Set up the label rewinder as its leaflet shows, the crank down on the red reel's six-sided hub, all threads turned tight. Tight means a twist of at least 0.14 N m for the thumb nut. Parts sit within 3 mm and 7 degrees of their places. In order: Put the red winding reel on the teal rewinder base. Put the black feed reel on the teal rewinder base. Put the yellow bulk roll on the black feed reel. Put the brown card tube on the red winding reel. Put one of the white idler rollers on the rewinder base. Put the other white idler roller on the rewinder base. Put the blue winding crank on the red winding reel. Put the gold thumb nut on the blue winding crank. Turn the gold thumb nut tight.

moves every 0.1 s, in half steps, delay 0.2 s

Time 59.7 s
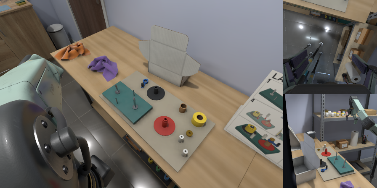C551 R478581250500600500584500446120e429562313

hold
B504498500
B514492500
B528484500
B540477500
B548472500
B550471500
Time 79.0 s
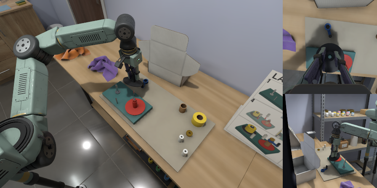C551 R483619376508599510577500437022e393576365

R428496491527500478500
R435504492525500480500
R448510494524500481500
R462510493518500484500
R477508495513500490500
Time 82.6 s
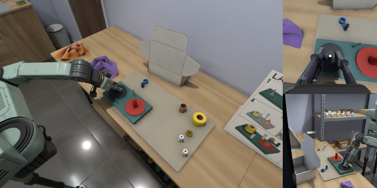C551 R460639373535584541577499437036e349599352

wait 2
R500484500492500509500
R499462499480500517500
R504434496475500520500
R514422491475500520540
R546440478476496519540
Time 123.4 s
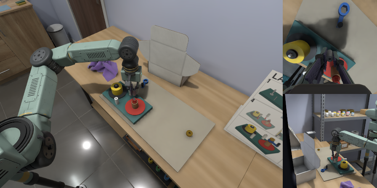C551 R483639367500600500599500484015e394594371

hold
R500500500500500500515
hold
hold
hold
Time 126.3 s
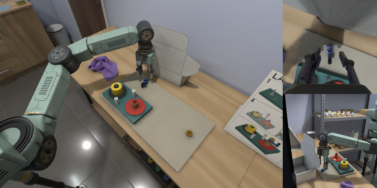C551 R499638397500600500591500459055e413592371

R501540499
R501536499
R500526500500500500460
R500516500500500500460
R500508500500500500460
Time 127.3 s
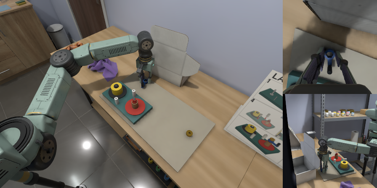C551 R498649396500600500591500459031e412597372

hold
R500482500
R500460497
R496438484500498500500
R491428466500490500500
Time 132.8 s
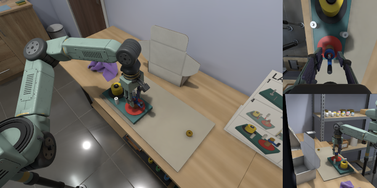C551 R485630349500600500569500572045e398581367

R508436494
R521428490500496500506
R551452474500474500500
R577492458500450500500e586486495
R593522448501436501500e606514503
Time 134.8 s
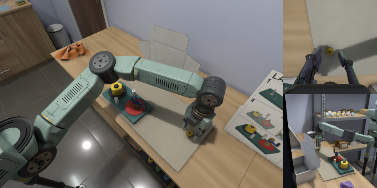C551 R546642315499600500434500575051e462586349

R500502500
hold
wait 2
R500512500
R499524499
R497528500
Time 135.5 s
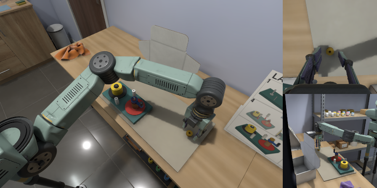C551 R546643315500600500434500575051e462586349

R500520500500500500460
R500512500500500500460
R500508500500500500460
R500504500500500500460
R500502500500500500461
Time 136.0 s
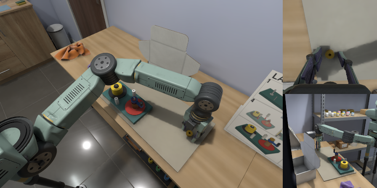C551 R546648315500600500434500575046e463588350

R500500500
hold
hold
hold
R500480500
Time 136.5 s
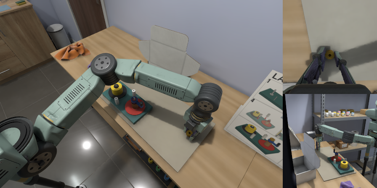C551 R546648315500600500434500575026e463588350

R499460501
R485436507500496500500
R466426517500488500500
R440428533500466500500
R421444543500444500500e424474538
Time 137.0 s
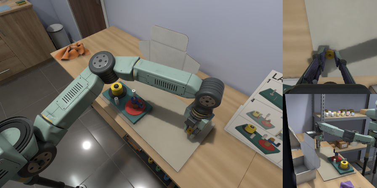C551 R544641315500600500434500575026e461585350

R409456550499430501500e414488545
R406462553499426501500e406484539
R404462552499426501500e404488535
R406462551500428503500e410496529
R406464553500428503500e404488521
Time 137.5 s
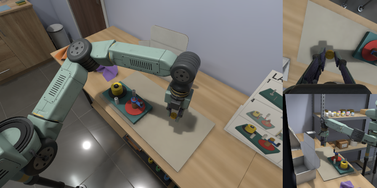C551 R524626327501600500406501535026e440577359

R406464553500428503500
R404462552499426501500e395474501
R406466551499428501500e404500507
R414486548499440501500e414514508
R430510540499458501500e426514504
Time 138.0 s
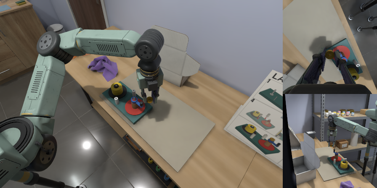C551 R500617340501600501404501471026e414573364

R456528525500478503500e453516505
R483536509500492503500e483516506
R499528501
hold
hold
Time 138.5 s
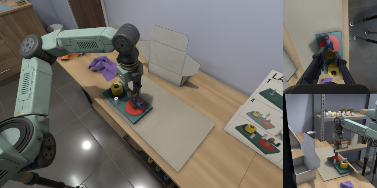C551 R485619348500600500419500441026e398577366

R500500500
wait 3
R501508499
R501516499
R500516500
R500512500
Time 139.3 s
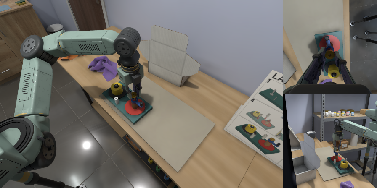C551 R485621348500600500419500441026e398577366

R500512500
R500512500
hold
R500502500
hold
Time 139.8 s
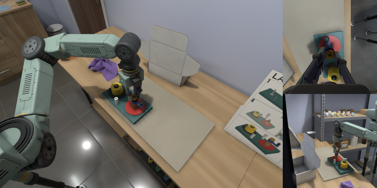C551 R485625348500600500419500441026e398579367

hold
R500502500499544499500
R500502500499586499500
R500502500500606500500
R500502500500608500500e507518507
R500502500500610500500
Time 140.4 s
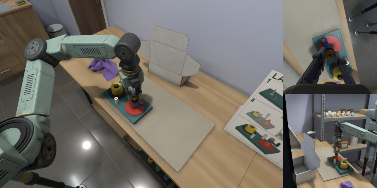C551 R485625348500600500406500467026e399582368

R500502500500608500500e500500500
R500502500500608500500e499504501
R500502500500606500500e497494497
R500502500500606500500e501504501
R500502500500606500500e499496499
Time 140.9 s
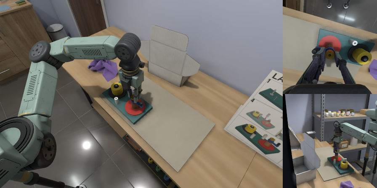C551 R485625348500600500420500560026e400585369

R500502500500608500500e501504501
R500502500500606500500e499496499
R500502500499608501500e501504501
R500502500500608500500e500494497
R500502500500608500500e501504501
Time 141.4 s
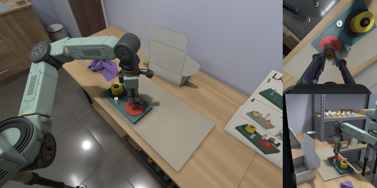C551 R485625348500600500504500600026e399585369

R500502500500606500500e499496499
R500502500500608500500e501504501
R500502500500608500500e499496499
R500502500500608500500e504506501
R500502500500606500500e501504501
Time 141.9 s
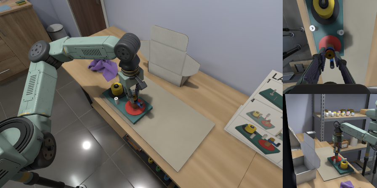C551 R485625348500600500585500553026e399585369

R500502500500608500500e504506501
R500502500500608500500e499496499
R500502500500608500500e500500500
R500502500500608500500e500500500
R500502500500608500500e501504501
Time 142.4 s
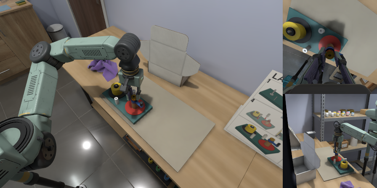C551 R485625348500600500592500460026e399585369

R500502500500608500500
R500502500500608500500e509524508
R500502500500600500500e503502500
R500502500500566500500
hold
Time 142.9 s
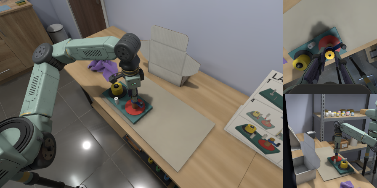C551 R485625348500600500519500402026e400588370

hold
hold
R500502500500494500510
R500502500500482500507
R500500500500444500500
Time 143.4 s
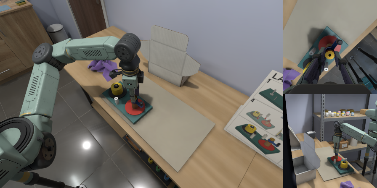C551 R485625348500600500489500401026e400588370

R500498500500406500500e487456485
R500498500500388500500
R500498500500384500500
R500500500500384500500e494476489
R500498500500386500500e497490494
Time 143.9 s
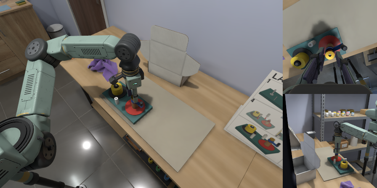C551 R485625348500600500546500411033e398581367

R500500500500388500500e500502500
R500500500500386500500e500506503
R500500500500384500500e500500500
R500500500500386500500e499496499
R500500500500386500500e497494497
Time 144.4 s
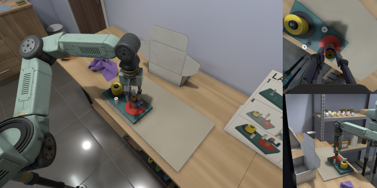C551 R485625348500600500600500495033e397577366

R500500500500384500500e500504503
R500500500500386500500e500500500
R500500500500384500500e501502501
R500500500500384500500e501504501
R500500500500386500500e501498499
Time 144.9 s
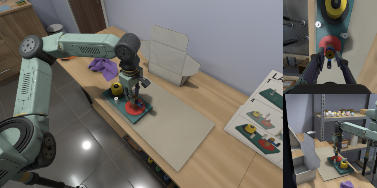C551 R485625348500600500555500584033e397577366

R500500500500384500500e499498499
R500500500500386500500e497494497
R500500500500388500500e501502501
R500500500501386501500e500500500
R500500500500386500500e501502501
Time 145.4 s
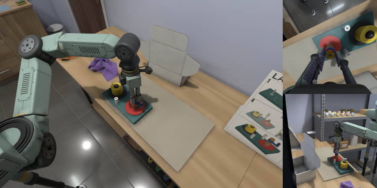C551 R485625348500600500455500589033e397576365

R500500500500386500500e501504501
R500500500500386500500e500500500
R500500500500386500500e501504501
R500500500500384500500e499492496
R500500500500394500486e501502501
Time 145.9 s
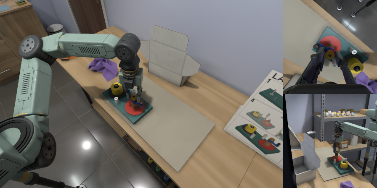C551 R485625348500600500400500507033e397577366

R500500500500438500500e503512506
R500500500500490500500
R500502500500550500500
R500500500500592500500
R501500501500612500500
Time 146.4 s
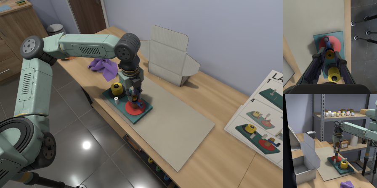C551 R485625348500600500418500443026e397578366

R501500501500616500492e507524510
R501500501500614500500e501510504
R500500500500616500500e499496499
R500500500500614500500e501504501
R500502500500614500500e500500500
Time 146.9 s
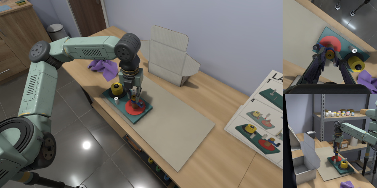C551 R485625348500600500406500533026e399585369

R501500499500616500500e501504501
R501502499500614500500e500500500
R501500499500616500500e501504501
R501500499500616500500e500498500
R501500499500614500500e497492497
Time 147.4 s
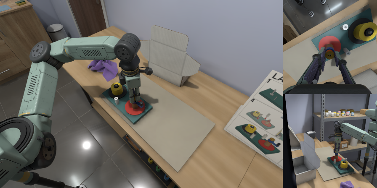C551 R485625348500600500481500598026e399586369

R501500499500612500500e500500500
R501500499500616500500e500500500
R501500499500616500500e501502501
R500500497500614500500e500500500
R499500499500614500500e500502500
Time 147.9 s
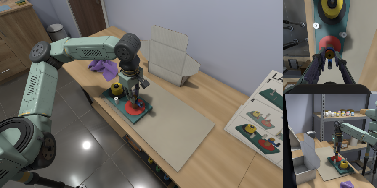C551 R485625349500600500576500565026e399585369

R499500499500616500500e497494497
R499502499500618500500e503502500
R499502499500616500500e501496499
R499502499499614501500e503508503
R499500499500614500500e501498499
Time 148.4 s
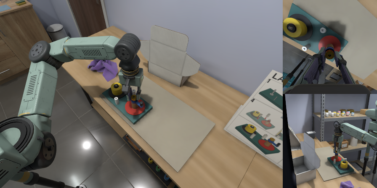C551 R485625348500600500595500468026e399585369

R500500500500616500500e504506501
R500500500500616500500
R500500500500608500500
R500500500500570500500
hold
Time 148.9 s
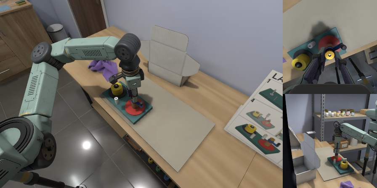C551 R485625348500600500521500402026e400588370

hold
hold
R500500500500494500510
R500500500500482500507
R500500500500446500500
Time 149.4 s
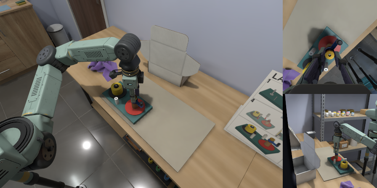C551 R485626348500600500490500401026e402592371

R500500500500408500500
R499500501500390500500e483452483
R500500500500384500500
R500500500500386500500
R500500500500384500500
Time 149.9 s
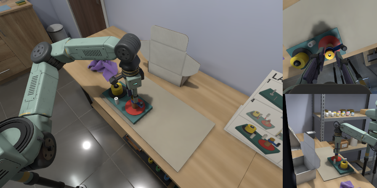C551 R485626348500600500546500411033e399585369

R500500500500384500500e494480492
R500500500500384500500e499502501
R500500500500386500500e499502501
R500500500500386500500e500506503
R500500500501386499500e497494497
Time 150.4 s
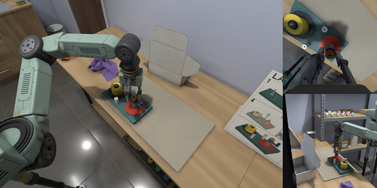C551 R485626348500600500600500495033e397577366

R500500500501384499500e499498499
R500500500500384500500e499496499
R500500500500386500500e501504501
R500500500500386500500e500506503
R500500500500386500500e500500500
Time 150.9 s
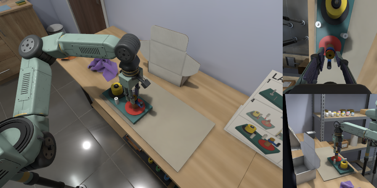C551 R485626348500600500554500584033e397577366

R500500500500386500500e500504503
R500500500500386500500e497494497
R500500500500384500500e499498499
R500500500500386500500e499496499
R500500500500384500500e500500500
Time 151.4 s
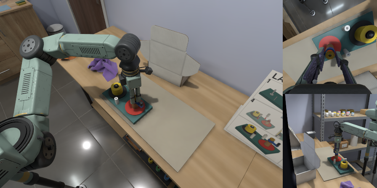C551 R485626348500600500455500589033e397577366

R500500500500386500500e501504501
R500500500500384500500e500502500
R500500500500386500500e503506503
R500500500500386500500e500494497
R500500500500396500486e500500500
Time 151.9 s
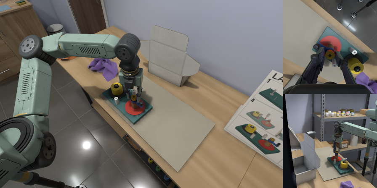C551 R485626348500600500400500506033e397577366

R500500500500438500500e503512506
R500500500500492500500
R500500500500550500500
R500500500500592500500
R500500500500610500500
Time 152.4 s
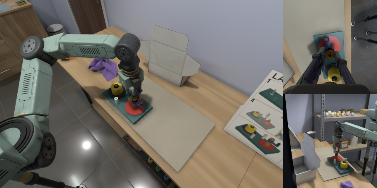C551 R485626348500600500418500443026e397579366

R500500500500614500491e509522508
R500500500500616500500
R500500500500616500500e500500500
R500500500500614500500e499496499
R500500500500614500500e497492497
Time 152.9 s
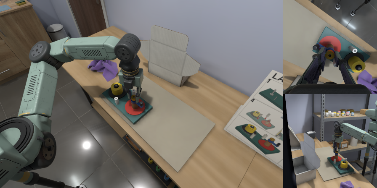C551 R485626348500600500406500534026e400586369

R500500500500616500500e501504501
R500500500500616500500e499496499
R500500500500618500500e501504501
R500500500500614500500e500500500
R500500500500616500500e501504501
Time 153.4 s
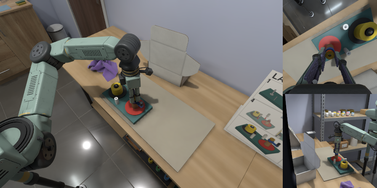C551 R485626348500600500482500598026e399585369

R500500500500616500500e500500500
R501500499500614500500e497492497
R500500500500614500500e499496499
R500500500500616500500e500500500
R500500500500616500500e501504501
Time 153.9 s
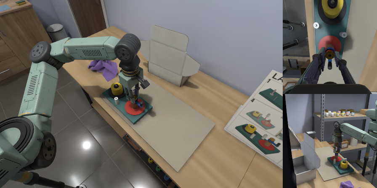C551 R485626348500600500575500566026e399585369

R500500500500614500500e500500500
R500500500500616500500e501504501
R500500500500616500500e500500500
R500500500500616500500e500500500
R500500500500614500500e497492497
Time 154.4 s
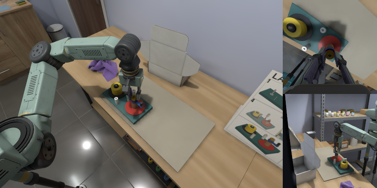C551 R485626348500600500595500468026e399586369

R500500500500616500500e501504501
R500500500500614500500
R500500500500608500500
R500500500500570500500
R500500500500526500500
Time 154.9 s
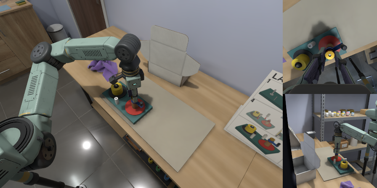C551 R485626348500600500521500402026e400588370

hold
hold
R500500500500494500510
R500500500500482500507
R500500500500446500500
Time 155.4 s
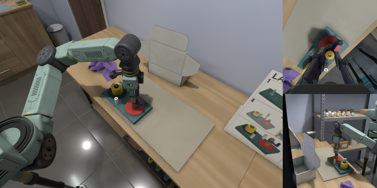C551 R485626348500600500490500401026e402591371

R500500500500408500500e484460487
R500500500500388500500
R500498500500384500500
R500500500500384500500
R500500500500384500500
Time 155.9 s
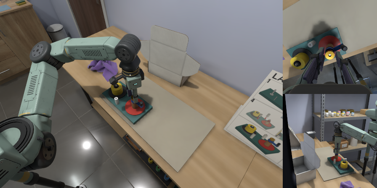C551 R485626348500600500545500411033e399584369

R500500500500386500500e493478490
R500500500499386499500e497502500
R500500500500384497500e497502500
R500500500501384499500e500506503
R500498500500386500500e501502501
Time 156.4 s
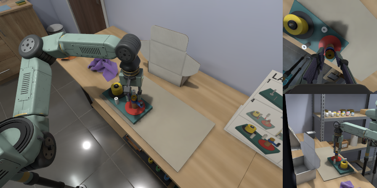C551 R485626348500600500600500495033e397577366

R500500500500386500500e501504501
R499500501500386500500e499492496
R500500500500384500500e499496499
R500500500500384500500e501502501
R500500500500386500500e500500500
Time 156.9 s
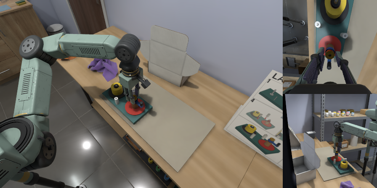C551 R485626348500600500555500583033e397577366

R500500500500386500500e501504501
R500500500500384500500e500500500
R500500500500386500500e501504501
R500500500500386500500e500506503
R500500500500384500500e500500500
